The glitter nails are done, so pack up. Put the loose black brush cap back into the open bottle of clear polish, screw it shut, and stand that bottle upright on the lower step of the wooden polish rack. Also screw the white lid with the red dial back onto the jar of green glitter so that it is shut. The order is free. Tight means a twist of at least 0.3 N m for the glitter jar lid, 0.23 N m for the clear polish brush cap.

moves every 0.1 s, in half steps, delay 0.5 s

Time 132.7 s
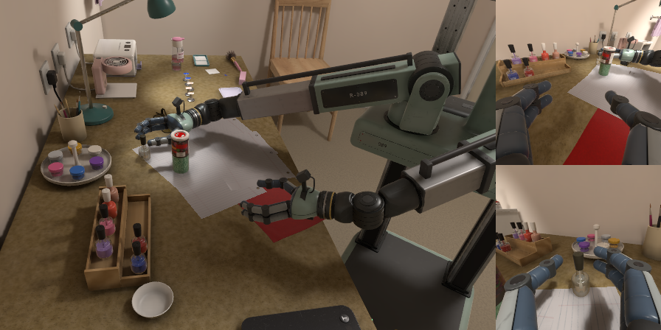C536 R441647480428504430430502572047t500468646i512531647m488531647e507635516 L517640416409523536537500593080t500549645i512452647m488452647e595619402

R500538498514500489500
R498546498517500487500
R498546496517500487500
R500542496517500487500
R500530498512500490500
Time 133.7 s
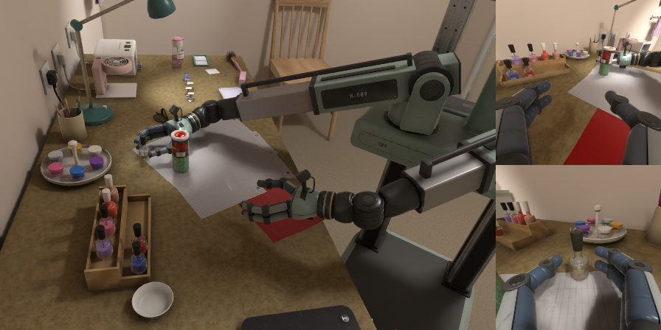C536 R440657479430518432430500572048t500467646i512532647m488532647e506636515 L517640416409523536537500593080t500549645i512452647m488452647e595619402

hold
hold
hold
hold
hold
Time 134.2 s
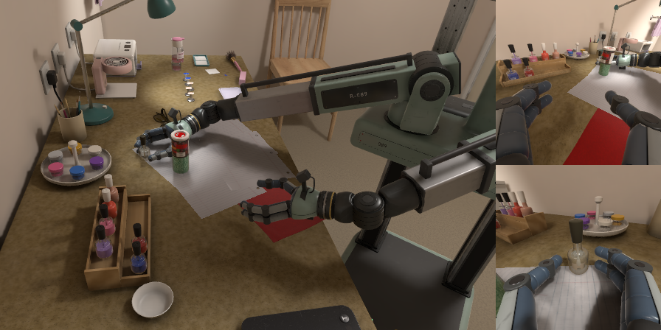C536 R440659479430522432430500572048t500467646i512532647m488532647e506636515 L517640416409523536537500593080t500549645i512452647m488452647e595619402

hold
hold
hold
hold
Rt500502500i500498500m500499500
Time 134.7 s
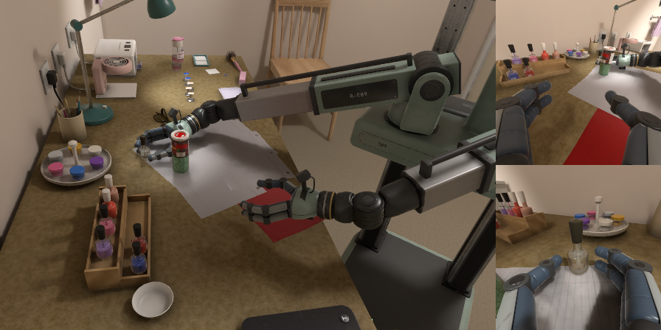C536 R440659479430522432430500572048t500467646i512532647m488532647e506636515 L517640416409523536537500593080t500549645i512452647m488452647e595619402

Rt500506500i500495500m500495500
hold
Rt500506500i500495500m500495500
Rt500506500i500494500m500495500
Rt500506500i500494500m500495500
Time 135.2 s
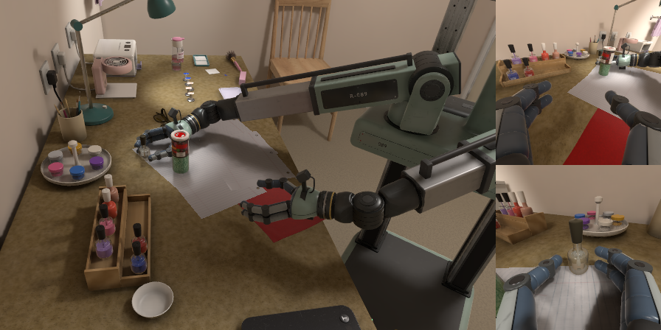C536 R440659479430522432430500572048t500467646i512532647m488532647e506636515 L517640416409523536537500593080t500549645i512452647m488452647e595619402

Rt500506500i500494500m500495500
Rt500506500i500494500m500495500
Rt500501499i500499499m500495500
Rt500503499i500498499m500499500
Rt500513495i500490496m500492497
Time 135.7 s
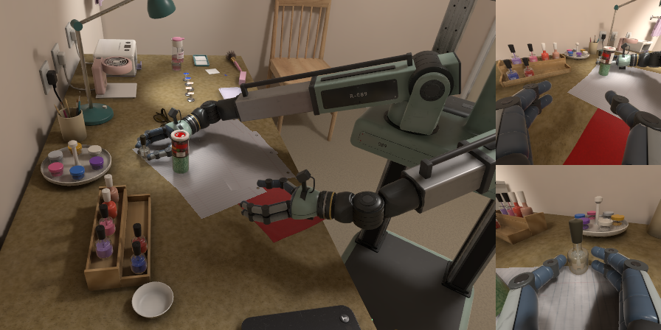C536 R440659479430522432430500572035t500474646i512526647m488526647e506636515 L517640416409523536537500593080t500549645i512452647m488452647e595619402

Rt500523490i500482494m500485494
Rt500528487i500478492m500480492
Ri500478492
hold
Rt500525488
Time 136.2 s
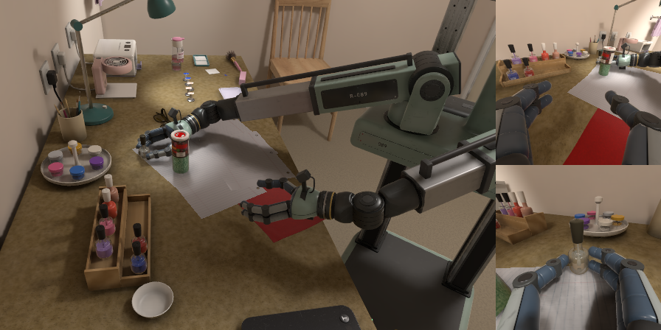C536 R440659479430522432430500572028t500477646i512523647m488522647e506636515 L517640416409523536537500593080t500549645i512452647m488452647e595619402

hold
hold
hold
hold
hold
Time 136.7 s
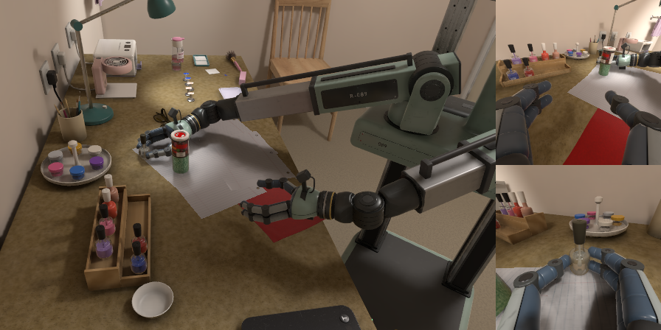C536 R440659479430522432430500572024t500481645i512522646m488521646e506636515 L517640416409523536537500593080t500549645i512452647m488452647e595619402

hold
hold
hold
hold
hold
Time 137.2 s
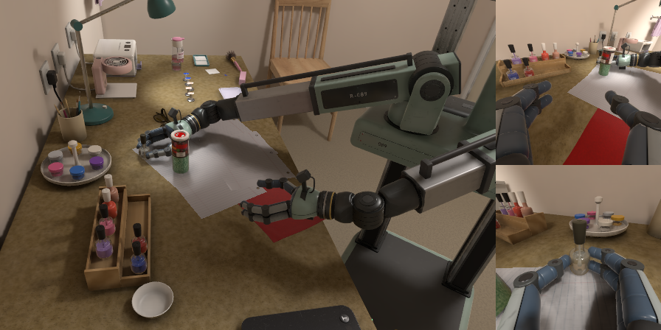C536 R440659479430522432430500572024t500481645i512522646m488521646e506636515 L517640416409523536537500593080t500549645i512452647m488452647e595619402

hold
hold
hold
hold
hold
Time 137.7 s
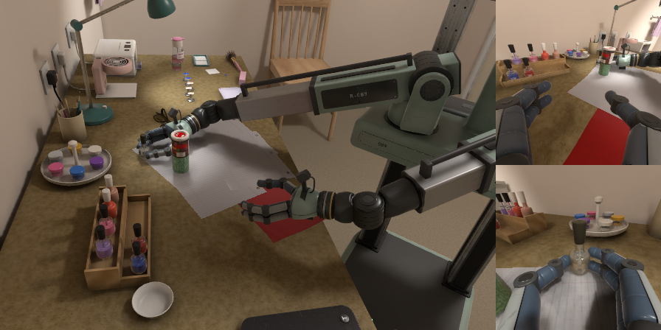C536 R440659479430522432430500572024t500481645i512522646m488521646e506636515 L517640416409523536537500593080t500549645i512452647m488452647e595619402

hold
hold
hold
hold
hold
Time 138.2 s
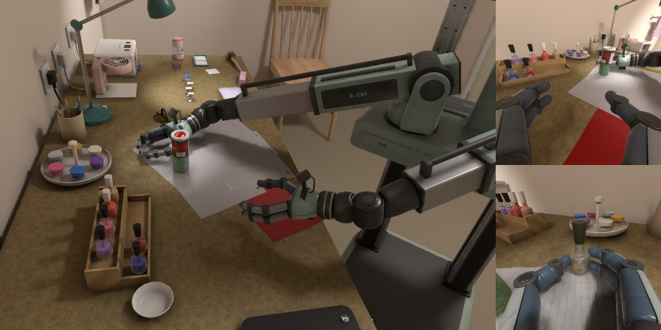C536 R440659479430522432430500572024t500481645i512522646m488521646e506636515 L517640416409523536537500593080t500549645i512452647m488452647e595619402

Rt500524489m500479492
hold
hold
hold
hold
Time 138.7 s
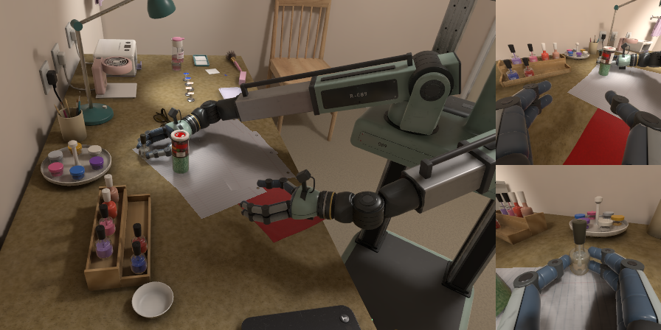C536 R440659479430522432430500572024t500481645i512522646m488521646e506636515 L517640416409523536537500593080t500549645i512452647m488452647e595619402

hold
hold
hold
hold
hold
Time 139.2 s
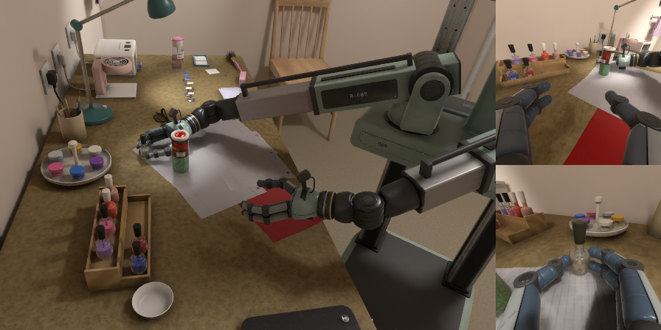C536 R440659479430522432430500572024t500481645i512522646m488521646e506636515 L517640416409523536537500593080t500549645i512452647m488452647e595619402

hold
hold
hold
hold
hold
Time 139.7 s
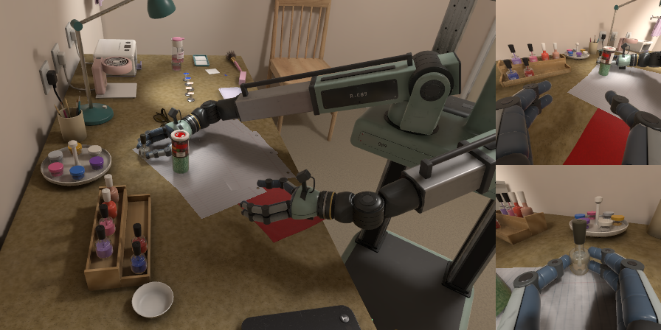C536 R440659479430522432430500572024t500481645i512522646m488521646e506636515 L517640416409523536537500593080t500549645i512452647m488452647e595619402

hold
hold
hold
hold
hold
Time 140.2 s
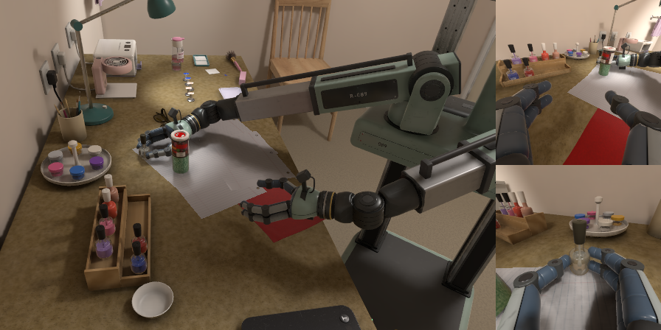C536 R440659479430522432430500572024t500481645i512522646m488521646e506636515 L517640416409523536537500593080t500549645i512452647m488452647e595619402

hold
hold
hold
hold
hold
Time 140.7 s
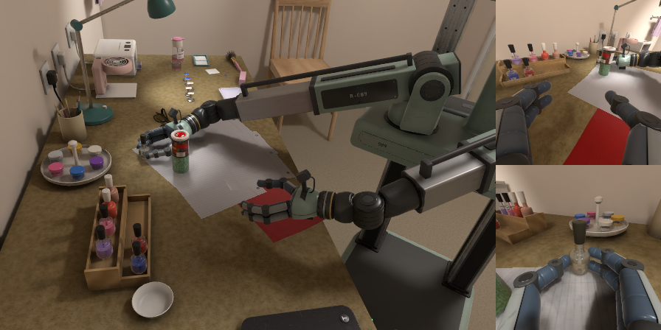C536 R440659479430522432430500572024t500481645i512522646m488521646e506636515 L517640416409523536537500593080t500549645i512452647m488452647e595619402

hold
hold
hold
hold
hold
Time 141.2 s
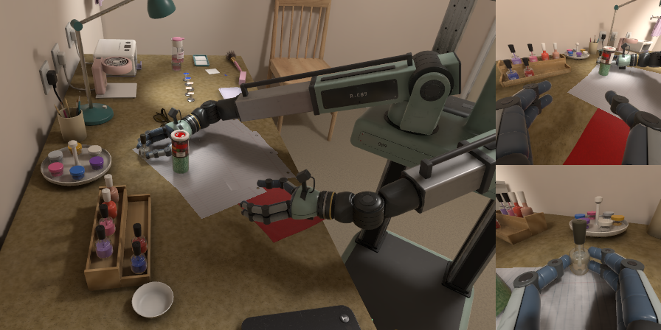C536 R440659479430522432430500572024t500481645i512522646m488521646e506636515 L517640416409523536537500593080t500549645i512452647m488452647e595619402

hold
hold
hold
hold
hold
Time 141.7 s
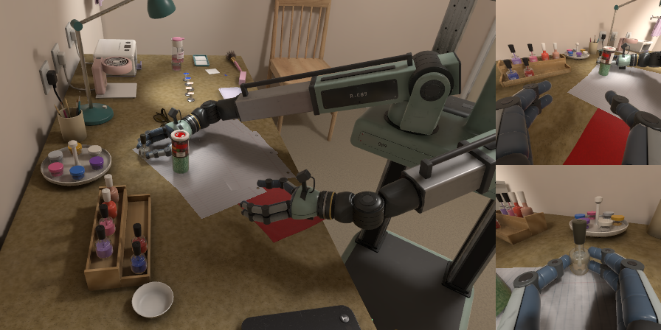C536 R440659479430522432430500572024t500481645i512522646m488521646e506636515 L517640416409523536537500593080t500549645i512452647m488452647e595619402

hold
hold
R504478500 L502496502496496492500t500496500i500502500m500502500
R512462508500496500500 L506492506495490484500t500487500i500512500m500512500
R535454531500490500500t500524490i500478492m500478491 L508486510491484470500
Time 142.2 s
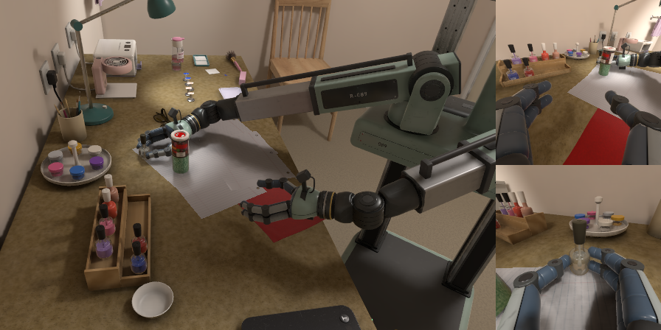C536 R440659479430522432430500572024t500481645i512522646m488521646e506636515 L517640416409523536537500593080t500549645i512452647m488452647e595619402

R560460554500484500500 L510482512488478461500t500490500i500512500m500512500
R586474562500476500500t500526488m500481493 L511478514486472453500t500489500i500512500m500512500
R602482552500468500500 L511474516486470449500t500489500i500512500m500512500
R615488529502460500500 L511474516488464445500t500494499i500504499m500505499
R626490505502452500500 L511474514490460442500t500499500i500502500m500502500
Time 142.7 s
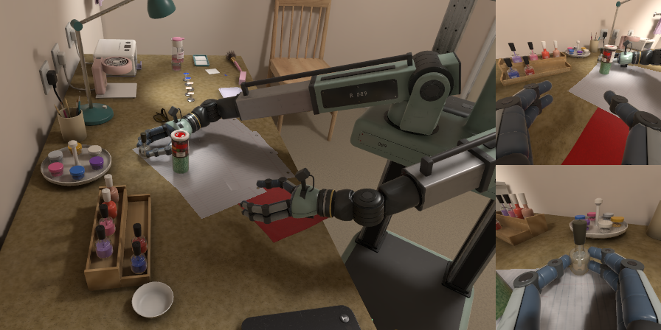C536 R441657480430522432430500571023t500481645i512522646m488521646e506634515 L517640416410526534535500594073t500545645i512455647m488455647e595617403

R631492479502448500500 L511474514494454440500t500495499i500505499m500505499
R632494459500444502500 L512474512498450440500t500483496i500514497m500514497
R627496441500444502500 L512474512502444442500t500500501i500501500m500501500
R621496429500444502500 L512474512504442446500t500503502i500499501m500498501
R613498417500444500500 L509476514508438450500
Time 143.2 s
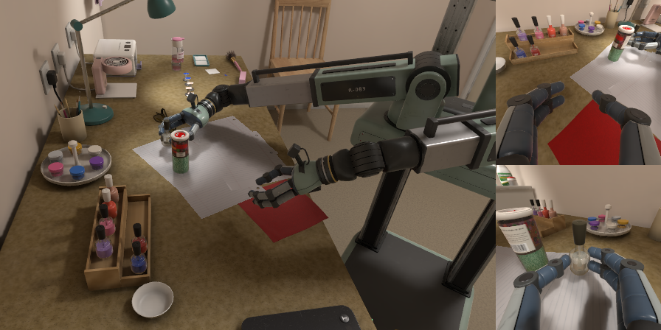C536 R457651490443522421419500559023t500481645i512522646m488521646e515629529 L519637420419556516518499598039t500528645i512472647m488472647e593600415

R608500406500446500500 L509478516512436456500
R600504398500448502500 L509480516516434461500t500501500
R594506392500450502500 L511480516517434467500
R591506388500452502500 L511482514519432471500
R585506383500452500500 L511484514519432475500
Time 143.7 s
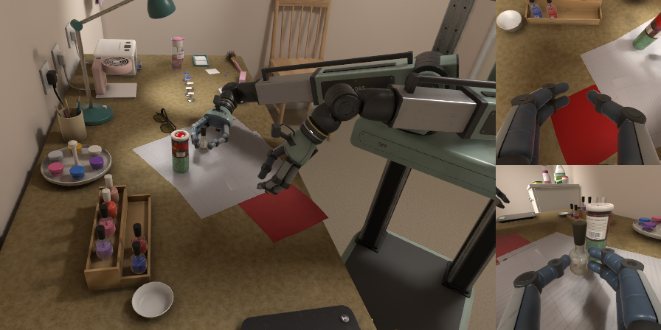C536 R482651483471523407404498529023t500481645i512522646m488521646e521628529 L521634423444583494487499599026t500521644i512478645m488479645e579583429

R581508385500454500500 L510486512521432479500
R577508387500456500500 L510488510519434483500
R570510397500460502500 L510494508519440485500
R564510409500466502500 L510498508516446489500
R551514426500472500500 L508508508514454493500
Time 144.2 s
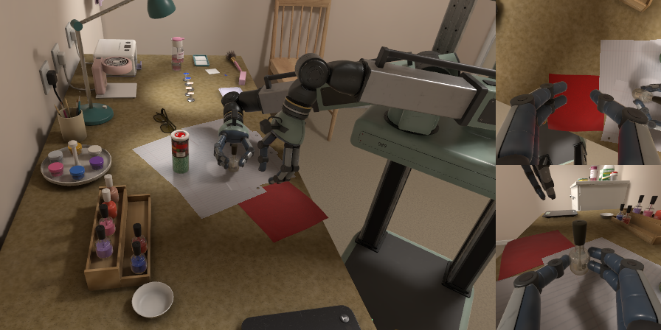C536 R506652461509523403401497490023t500481645i512522646m488521646e523629514 L524630426478596485441499580034t500526646i512475647m488475647e563573436

R540518442500478500500 L508518506512460494500
R526522461500486500500 L506526504510468496500
R515522479 L506530502508474496500
R506518492 L504524500506482498500
hold
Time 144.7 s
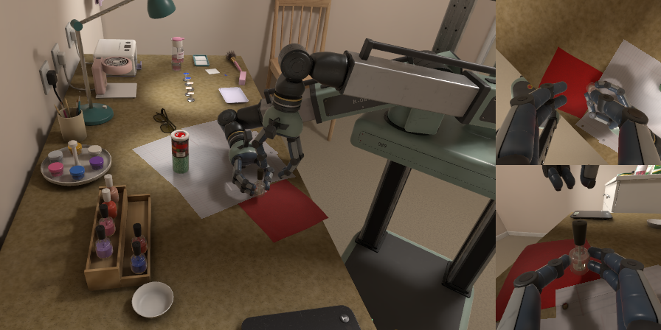C536 R522654440537523410408497461023t500481645i512522646m488521646e522630492 L527628429496600493411500546034t500526646i512475647m488475647e554570434

hold
hold
hold
hold
hold
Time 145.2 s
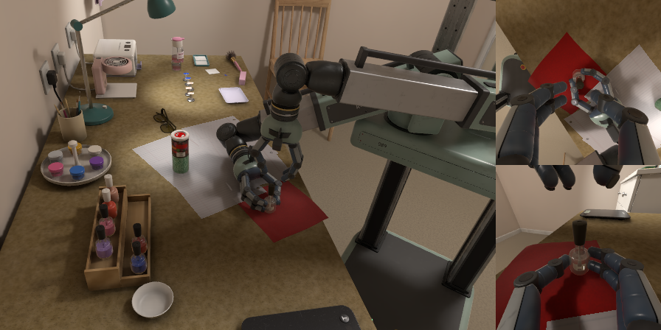C536 R527658432546523414412497452023t500481645i512522646m488521646e522634484 L528633431500600499403500526034t500526646i512475647m488475647e553574432

hold
hold
hold
hold
hold
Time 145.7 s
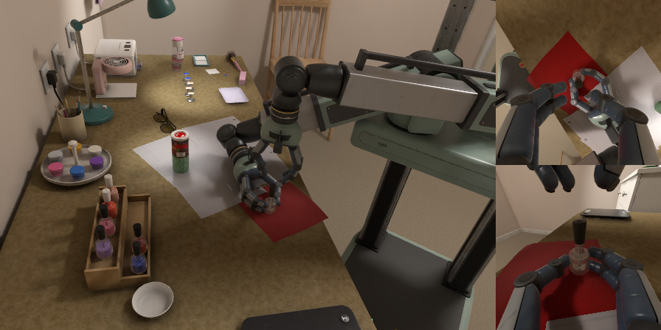C536 R527659432546523414412497452023t500481645i512522646m488521646e522634484 L528634430500600500403500523034t500526646i512475647m488475647e553575431

hold
hold
hold
hold
hold
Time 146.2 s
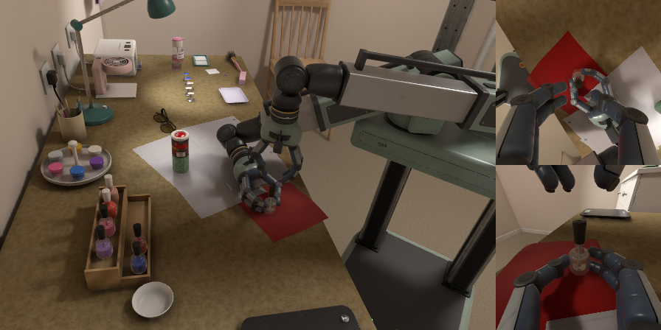C536 R527659432546523414412497452023t500481645i512522646m488521646e522634484 L528634430500600500403500523034t500526646i512475647m488475647e553575431

hold
hold
hold
hold
hold
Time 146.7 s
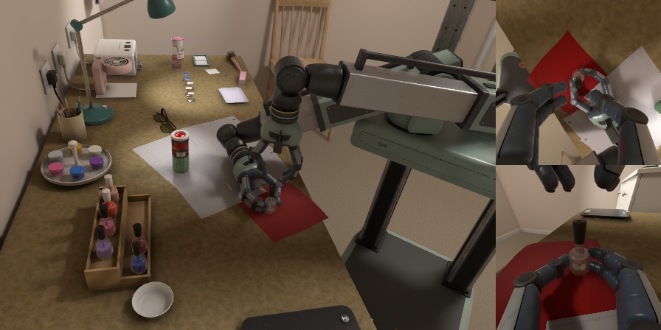C536 R527659432546523414412497452023t500481645i512522646m488521646e522634484 L528634430500600500403500523034t500526646i512475647m488475647e553575431

hold
hold
hold
L502500500
L500514500
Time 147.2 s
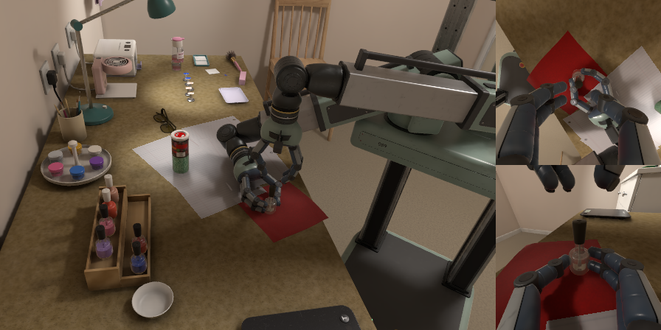C536 R527659432546523414412497452023t500481645i512522646m488521646e522634484 L528634430500600500403500523034t500526646i512475647m488475647e553575431

L496530500
L494542498502500500500
L494546498
L498544498
L500536500
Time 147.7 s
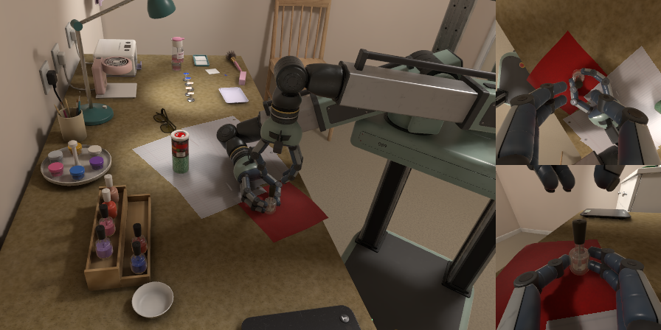C536 R527659432546523414412497452023t500481645i512522646m488521646e522634484 L528634430500600500403500523034t500526646i512475647m488475647e553575431

L500522500
hold
hold
hold
hold
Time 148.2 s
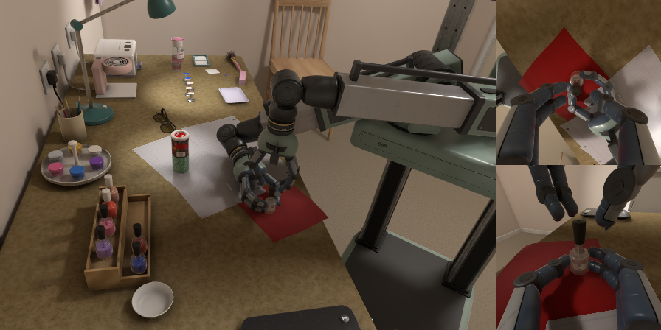C536 R527659432546523414412497452023t500481645i512522646m488521646e522634484 L527642431500600500403500523034t500526646i512475647m488475647e552582431

L502500498t500494500i500505500m500505500
L502500496
Lt500494500i500505500m500505500
Lt500494500i500505500m500505500
L500498498t500494500i500505500m500505500
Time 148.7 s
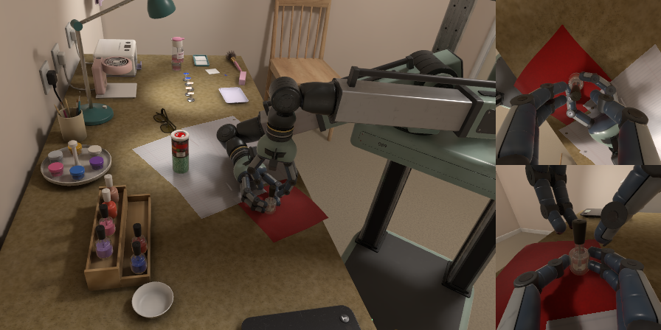C536 R527659432546523414412497452023t500481645i512522646m488521646e522634484 L527645431500600500403500523034t500526646i512475647m488475647e552584431

Lt500494500i500505500m500505500
Lt500494500i500505500m500505500
Lt500494500i500505500m500505500
Lt500494500i500505500m500505500
Lt500499500i500505500m500501500
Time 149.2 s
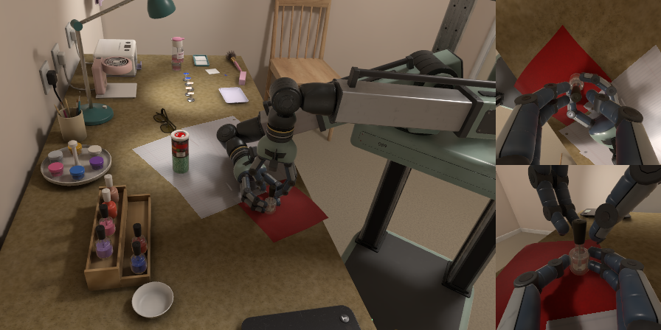C536 R527659432546523414412497452023t500481645i512522646m488521646e522634484 L527645430500600500403500523022t500520646i512481647m488481647e552584431

Lt500498499i500501500m500502499
Lt500487494i500509496m500511496
Lt500475487i500517492m500519492
Lt500476487i500517492m500519492
Li500517492
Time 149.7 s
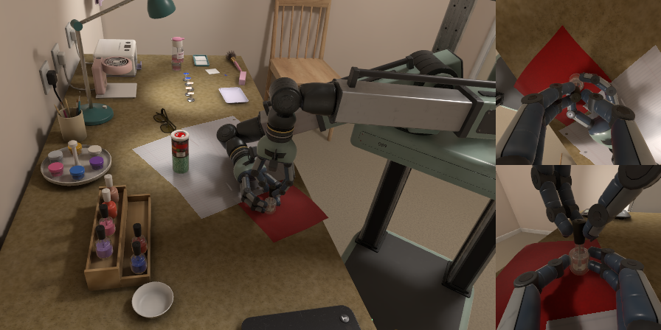C536 R527659432546523414412497452023t500481645i512522646m488521646e522634484 L527645430500600500403500523008t500512646i512487647m488486647e552584431

hold
hold
hold
hold
hold
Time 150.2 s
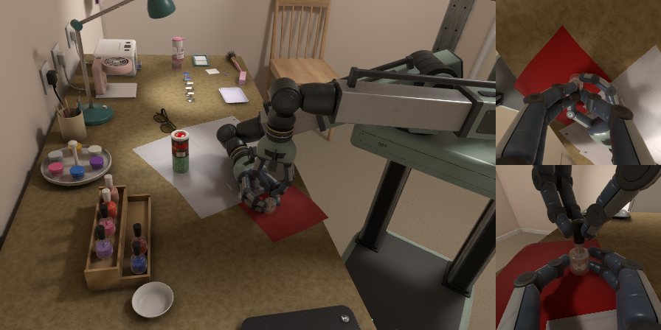C536 R527659432546523414412497452023t500481645i512522646m488521646e522634484 L527645430500600500403500523003t500509645i512490646m488488647e552585431

hold
hold
hold
hold
hold
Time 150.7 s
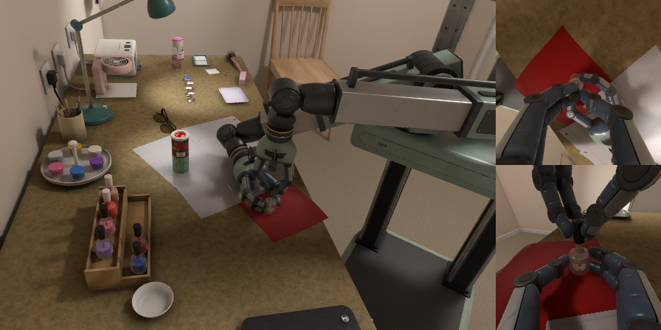C536 R527659432546523414412497452023t500481645i512522646m488521646e522634484 L527645430500600500403500523002t500509645i512490646m488488647e552585431

hold
hold
hold
hold
hold
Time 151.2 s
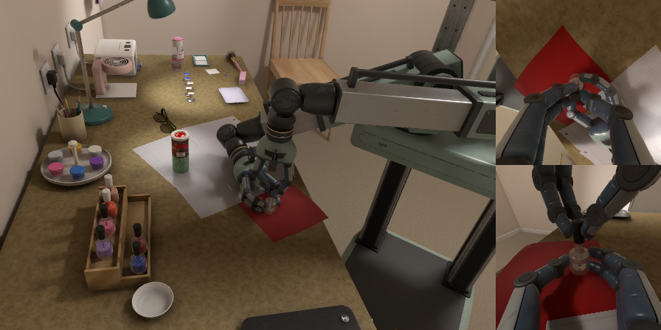C536 R527659432546523414412497452024t500481645i512522646m488521646e522634484 L527645430500600500403500523002t500509645i512490646m488488647e552585431

hold
hold
hold
hold
hold
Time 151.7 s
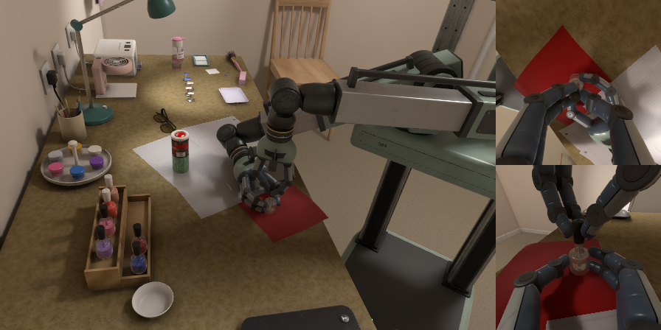C536 R527659432546523414412497452024t500481645i512522646m488521646e522634484 L527645430500600500403500523002t500509645i512490646m488488647e552585431

hold
L502498498500504502500
L502498500500536502500
L502500502500576502500
L502500502500612500500
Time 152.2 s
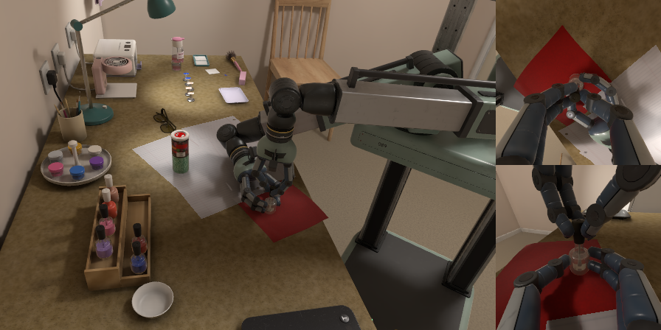C536 R527659432546523414412497452024t500481645i512522646m488521646e522634484 L527645430500600500403500523002t500509645i512490646m488488647e552585431

L504502502500628500500
L504502502500634500500t500475485i500518491m500521490
L506504500500636502500t500473483i500520490m500523489
L506502500500638502500t500470481i500523488m500525487
L506502498500638502500
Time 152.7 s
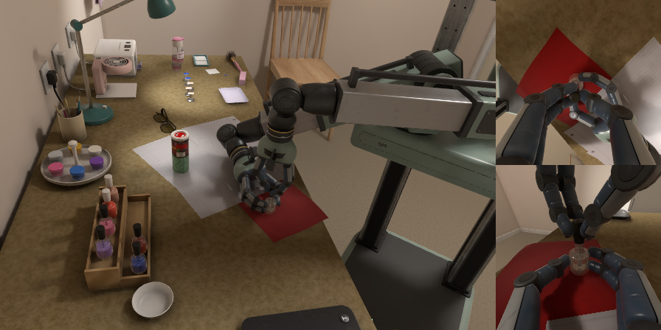C536 R527659432546523414412497452024t500481645i512522646m488521646e522634484 L527645430500600500408499539002t500509645i512490646m488488647e552585431

L504500498500636500500t500471481i500522488
L504500496500636500500
L504500496500636500500
L504500496500636502500
L504500496500636502500
